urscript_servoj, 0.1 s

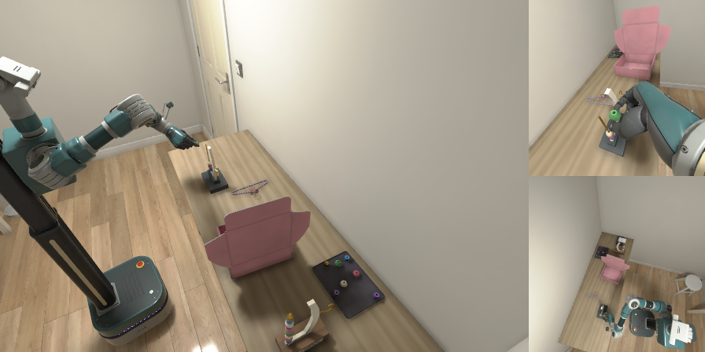R joints 113 5 -127 94 -107 97 18, 608 -44 248, 70 -9 -70, -12 -99 0, 12, tips 15 29 124, 15 66 125, 7 44 66, -10 42 58, -22 41 53. Torso joints 723. Base. Camera 252 -1194 1000, 41 64 -65, 82 -57 -4
servoj([1.9674, 0.0830, -2.2091, 1.6411, -1.8608, 1.6913, 0.3080])
rq_move(224)
set_thumb([0.015, 0.029, 0.124])
set_index([0.015, 0.066, 0.125])
set_middle([0.007, 0.044, 0.066])
set_ring([-0.010, 0.042, 0.058])
set_little([-0.022, 0.041, 0.053])
set_torso([0.723])
set_base([0.000, 0.000, 0.0000])

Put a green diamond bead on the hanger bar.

servoj([1.9646, 0.0810, -2.2105, 1.6266, -1.8632, 1.6870, 0.2975])
rq_move(255)
set_thumb([0.014, 0.034, 0.123])
set_index([0.016, 0.060, 0.124])
set_middle([0.007, 0.045, 0.065])
set_little([-0.022, 0.041, 0.052])
set_base([0.000, 0.000, 0.0001])
